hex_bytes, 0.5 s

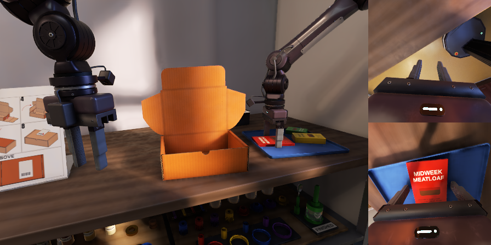R 324 275 727, 0 100 0, 4 0 100, 110. L -180 152 336, 0 100 0, 94 0 -34, 40. Base. Camera 293, -1 26 97, 100 5 0

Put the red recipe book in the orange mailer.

7FF7FF7FE8077FB7FC1DB800800800800800800A3A800800800
